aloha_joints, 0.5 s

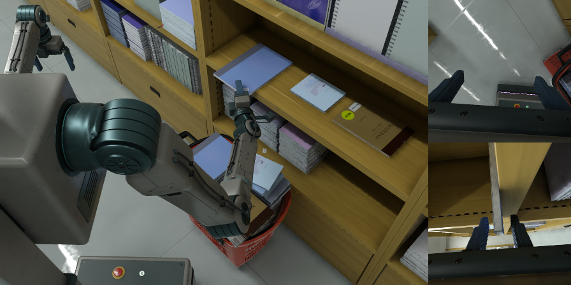R joints 5 22 72 -31 19 -39, 677 -410 375, 99 15 0, -1 0 -100, 34. L joints 44 0 63 0 -107 0, 725 239 445, 0 0 -100, 0 -100 0, 110. Torso joints 715. Camera -351 -446 1373, 62 9 -78, 5 -100 -7
[0.775, -0.001, 1.092, -0.002, -1.866, 0.000, 1.00, 0.088, 0.377, 1.250, -0.534, 0.336, -0.680, 0.31, 0.715]

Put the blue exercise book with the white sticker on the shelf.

[0.777, 0.000, 1.086, -0.001, -1.863, 0.000, 1.00, -0.041, 0.441, 1.432, -0.836, 0.295, -0.321, 0.31, 0.715]
